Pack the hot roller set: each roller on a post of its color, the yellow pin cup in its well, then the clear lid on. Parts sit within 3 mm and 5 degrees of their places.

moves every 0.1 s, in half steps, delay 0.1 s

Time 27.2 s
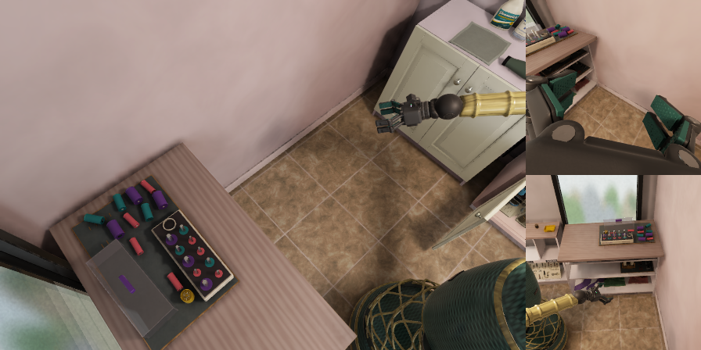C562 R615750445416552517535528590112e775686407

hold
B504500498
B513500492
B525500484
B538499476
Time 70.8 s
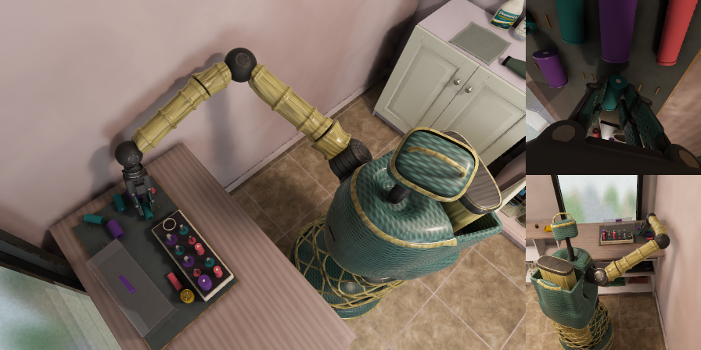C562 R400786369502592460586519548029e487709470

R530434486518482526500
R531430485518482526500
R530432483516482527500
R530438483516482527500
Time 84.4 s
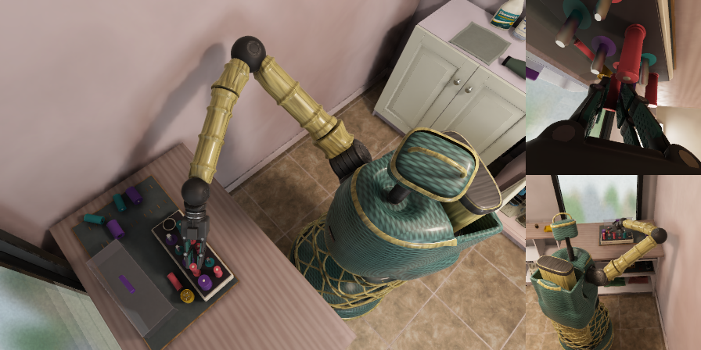C562 R453774315496567426600500495022e492697466

R500524500
R500516500
R500510500
hold
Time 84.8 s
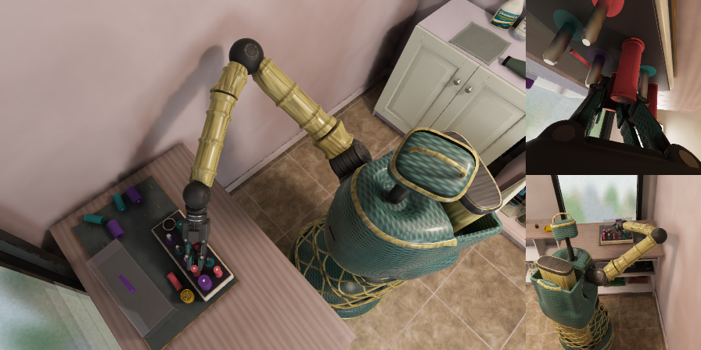C562 R453777316496567426600500495022e490698466

hold
hold
R501500498500500500510
R501500498500500500504
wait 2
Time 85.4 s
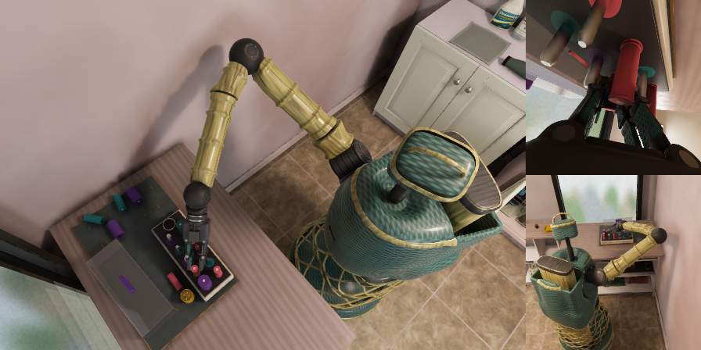C562 R453777316496567426600500494025e491698465

R500496500
R498486499
R497472500
R500460500
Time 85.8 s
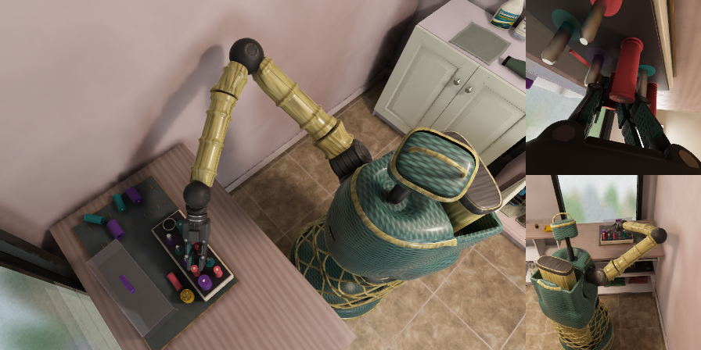C562 R453775315496567426600500494026e491697466

R496456502
R488458505504498501500
R470470514507494504500
R449486522512488508500
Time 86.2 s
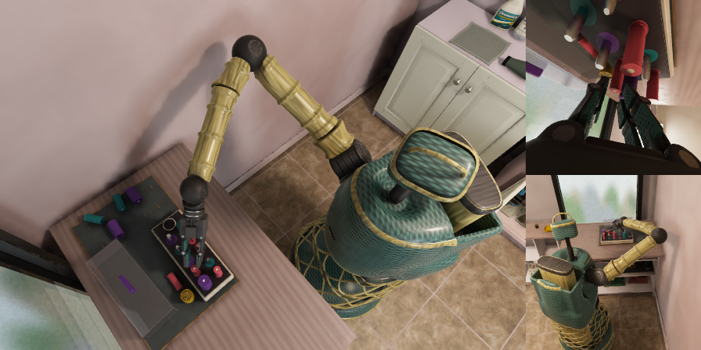C562 R451766316496569428600501496026e493696467

R430498532518484510500
R419502536524482512500
R418502538524482512500
R417500539522482514500
